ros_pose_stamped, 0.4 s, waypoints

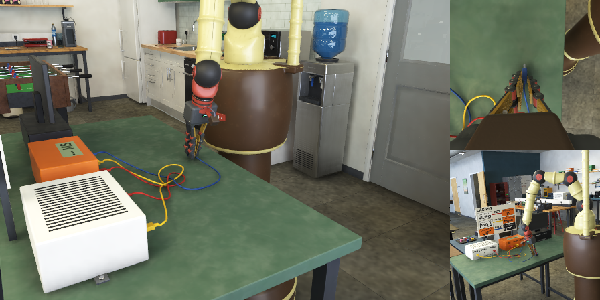R 453 80 31, -10 -29 -95, -94 33 0, 11. Base. Camera 1374 848 457, -77 -54 -33, -57 82 1
pose: {position: {x: 0.4529, y: 0.0797, z: 0.0308}, orientation: {x: 0.570, y: -0.806, z: 0.092, w: 0.128}}
gripper: {position: 0.0110}
base: {forward: 0.0000, left: 0.0000, turn_left: 0.000}

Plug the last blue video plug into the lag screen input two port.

pose: {position: {x: 0.4533, y: 0.0313, z: 0.0804}, orientation: {x: 0.583, y: -0.793, z: 0.029, w: 0.174}}
gripper: {position: 0.0000}
base: {forward: 0.0001, left: 0.0000, turn_left: 0.000}
